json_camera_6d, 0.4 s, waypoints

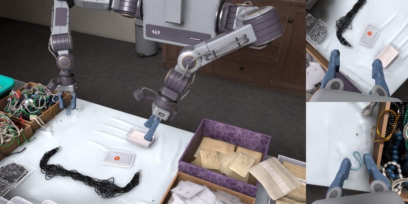R -340 14 1191, -3 96 28, -99 -7 12, 28. L -13 86 903, -46 83 31, -2 -36 93, 72. Base. Camera 714, -1 -83 -56
{"right": {"position": [-0.340, 0.014, 1.191], "rotation": [-0.136, 0.278, -0.951, -0.990, -0.070, 0.121], "gripper": 0.028}, "left": {"position": [-0.013, 0.086, 0.903], "rotation": [-0.885, -0.427, -0.186, -0.020, -0.363, 0.932], "gripper": 0.072}, "base": [0.000, 0.000, 0.000]}

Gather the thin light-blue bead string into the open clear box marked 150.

{"right": {"position": [-0.340, 0.034, 1.200], "rotation": [-0.109, 0.282, -0.953, -0.994, -0.054, 0.098], "gripper": 0.028}, "left": {"position": [0.080, 0.064, 0.863], "rotation": [-0.964, -0.192, -0.187, -0.167, -0.114, 0.979], "gripper": 0.072}, "base": [0.000, 0.000, 0.000]}
